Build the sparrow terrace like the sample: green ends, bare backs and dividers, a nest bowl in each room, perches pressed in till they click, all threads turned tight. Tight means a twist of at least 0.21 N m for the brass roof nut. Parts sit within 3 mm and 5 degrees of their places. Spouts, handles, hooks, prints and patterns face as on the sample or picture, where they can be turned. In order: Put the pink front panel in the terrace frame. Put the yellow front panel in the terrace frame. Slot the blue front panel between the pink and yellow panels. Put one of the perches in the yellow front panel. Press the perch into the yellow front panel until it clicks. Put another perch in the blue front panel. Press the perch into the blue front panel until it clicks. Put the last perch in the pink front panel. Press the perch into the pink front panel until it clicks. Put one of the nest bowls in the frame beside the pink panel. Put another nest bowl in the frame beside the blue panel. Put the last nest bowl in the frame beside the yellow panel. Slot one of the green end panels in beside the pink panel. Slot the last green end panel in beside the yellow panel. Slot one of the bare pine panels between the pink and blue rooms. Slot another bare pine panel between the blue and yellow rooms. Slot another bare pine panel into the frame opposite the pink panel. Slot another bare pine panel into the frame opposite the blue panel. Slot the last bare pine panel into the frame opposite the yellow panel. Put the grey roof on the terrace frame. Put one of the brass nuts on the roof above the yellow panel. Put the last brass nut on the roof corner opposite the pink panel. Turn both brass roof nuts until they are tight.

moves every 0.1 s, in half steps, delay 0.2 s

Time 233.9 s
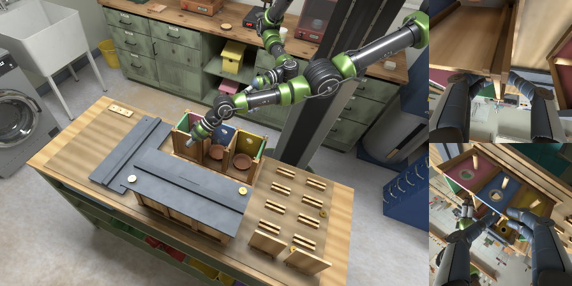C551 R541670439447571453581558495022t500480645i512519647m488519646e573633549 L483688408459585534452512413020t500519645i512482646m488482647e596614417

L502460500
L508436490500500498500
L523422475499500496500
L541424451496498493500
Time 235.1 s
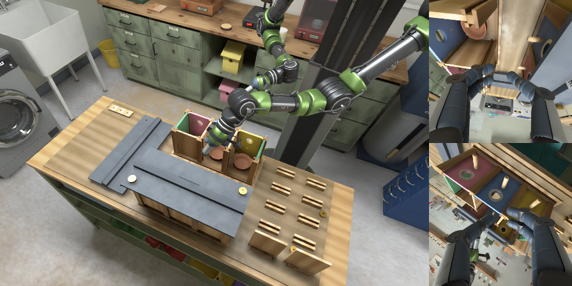C551 R541670439447571453582558495022t500480645i512519647m488519646e573633549 L502668382469591527456512411021t500520645i512481646m488481647e609626409

L581480398495502485500
L579482396495502485500
L578486394495502487500
L576490393495502487500
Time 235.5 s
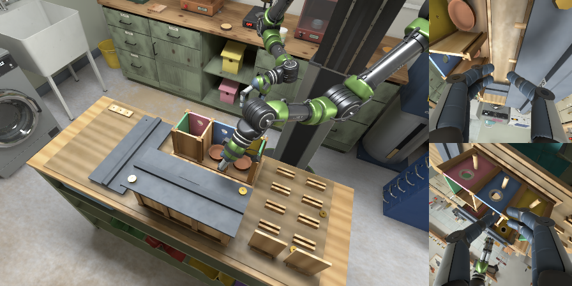C551 R541670439447571453581558495022t500480645i512519647m488519646e573633549 L516665364477594524457512411021t500520645i512481646m488481647e614628402

L574496391495504487500
L572506391495504485500
L569516390495502485500
L565528391493500485500
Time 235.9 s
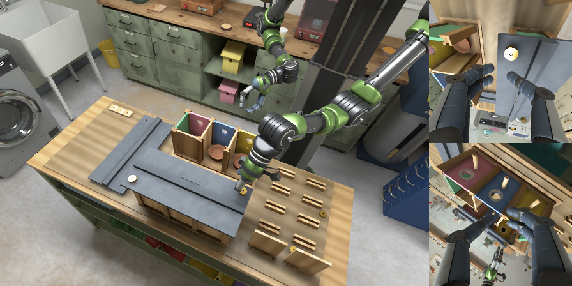C551 R541670439447571453581558495022t500480645i512519647m488519646e573633549 L530663345485596522456513411021t500520645i512481646m488481647e617627394

L562540393489500486500
L559550400487500486500
L558560406487498486500
L553560420487498486500
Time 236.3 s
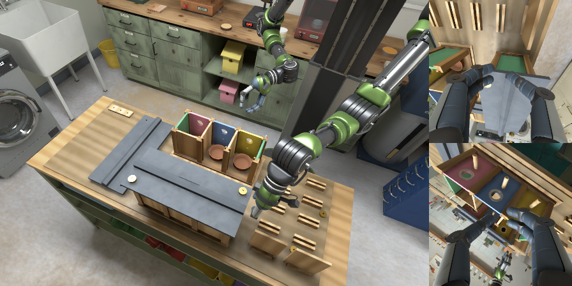C551 R541670439447571453581558495022t500480645i512519647m488519646e573633550 L541668325494598518457514411021t500520645i512481646m488481647e619624385

L544550438490500490500
L529534461493500493500
L516516478495500497500
L507506493
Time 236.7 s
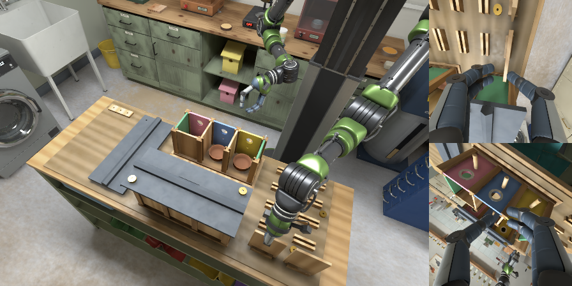C551 R541670439447571453581558495022t500480645i512519647m488519646e573633550 L551678310503599512458512410021t500520645i512481646m488481647e620620379

hold
hold
hold
hold
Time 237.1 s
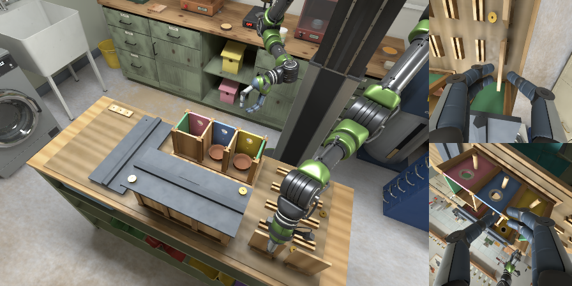C551 R541670439447571453581558495022t500480645i512519647m488519646e573633550 L553681307504599510458511410021t500520645i512481646m488481647e620619378

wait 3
L503516504
L503532505t500497500i500503500m500503499
L503542505t500497499i500502499
L503540505500498500500t500498500i500503500m500503500
L503536504t500496499i500503499m500504499
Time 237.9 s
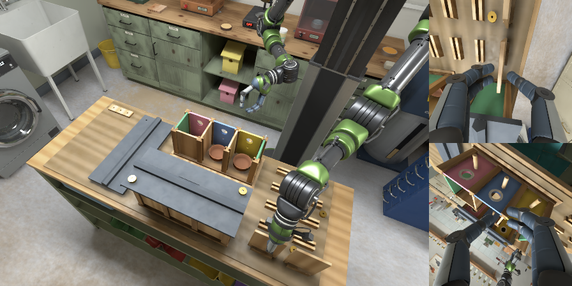C551 R541670439447571453581558495022t500480645i512519647m488519646e573633550 L553683308504599510458511410021t500519645i512481646m488481647e620620378

L503530504t500500501i500501501m500501501
L502518502t500496499i500503499m500503499
Lt500501501i500499501m500499501
Lm500499500
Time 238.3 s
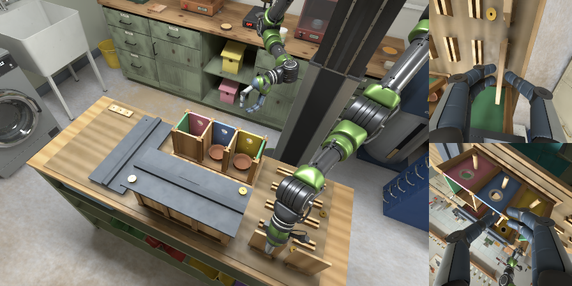C551 R541670439447571453581558495022t500480645i512519647m488519646e573633550 L553690308504599510459511409014t500516645i512485646m488485646e619619378

Lt500498501i500503501m500503501
Lt500496500i500505500m500505500
Lt500495500
Lt500495500i500506500m500506500
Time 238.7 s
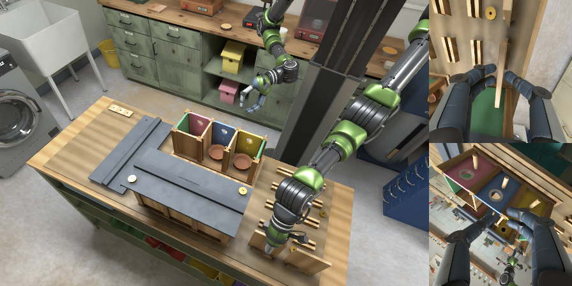C551 R541670439447571453581558495022t500480645i512519647m488519646e573633550 L553691308504599510459511409012t500515646i512485647m488486647e619618378

Lt500498500i500505500m500505500
Li500501500m500501500
Lt500494497i500504498m500505498
Lt500487494i500508496m500508496
L502496502t500484492i500511494m500511494
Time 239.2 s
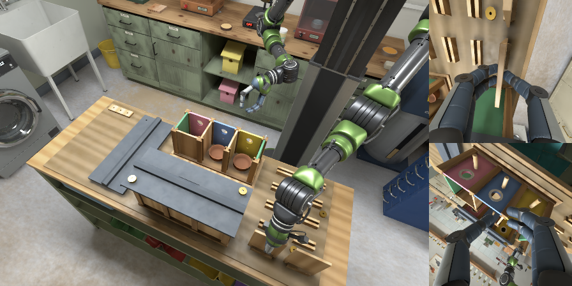C551 R541670439447571453581558495022t500480645i512519647m488519646e573633550 L553691308504599510459511409005t500512646i512490647m488490648e619618378

L502476502
L503454505i500511495m500512494
L509438525498500498500t500486494m500512495
L516434550497498495500
